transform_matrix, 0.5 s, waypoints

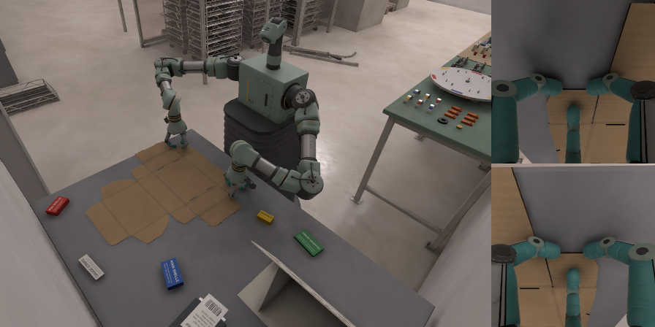R 406 -218 2, 0 13 -99, -87 49 6, 33, tips 0 -26 133, 21 10 133, -21 12 133. L 403 178 2, 1 -14 -99, 86 51 -6, 34, tips 0 26 133, 22 -11 133, -21 -12 132. Base. Camera 1033 838 976, -54 -51 -67, -72 69 5
right matrix: -0.497 -0.868 0.004 0.406 -0.860 0.493 0.134 -0.218 -0.118 0.063 -0.991 0.002; gripper: 0.033; thumb: 0.000 -0.026 0.133; index: 0.021 0.010 0.133; middle: -0.021 0.012 0.133
left matrix: -0.515 0.857 0.007 0.403 0.849 0.511 -0.137 0.178 -0.121 -0.064 -0.991 0.002; gripper: 0.034; thumb: 0.000 0.026 0.133; index: 0.022 -0.011 0.133; middle: -0.021 -0.012 0.132
base: 0.000 0.000 0.000

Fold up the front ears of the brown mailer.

right matrix: -0.488 -0.873 -0.006 0.406 -0.785 0.436 0.440 -0.212 -0.381 0.219 -0.898 0.006; gripper: 0.034; thumb: 0.000 -0.024 0.134; index: 0.022 0.015 0.135; middle: -0.021 0.012 0.132
left matrix: -0.504 0.864 0.005 0.403 0.776 0.455 -0.436 0.173 -0.379 -0.216 -0.900 0.008; gripper: 0.032; thumb: 0.000 0.022 0.132; index: 0.022 -0.014 0.134; middle: -0.021 -0.011 0.133
